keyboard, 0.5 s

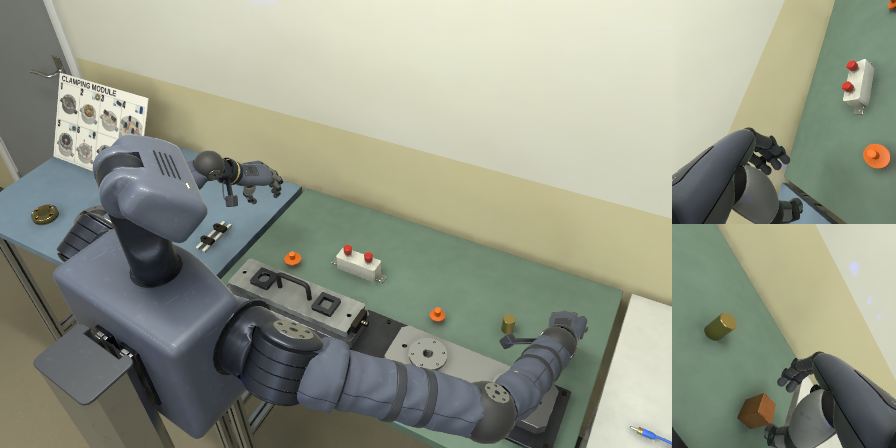R 452 1159 848, 35 93 11, 26 -20 95, 48, tips 15 15 124, 23 78 126, 6 78 125, -10 40 67, -21 39 59. L -257 1024 1267, -1 94 34, -93 12 -35, 44, tips 15 -17 125, 21 -77 126, 4 -77 126, -13 -77 122, -28 -79 109. Camera 2078, -4 67 74, 100 6 0

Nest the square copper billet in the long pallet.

R> f27 w1 x10 thumb 1 6 0 index 0 -4 0 middle 0 -4 -1 ring 0 0 -1 little 0 0 -1
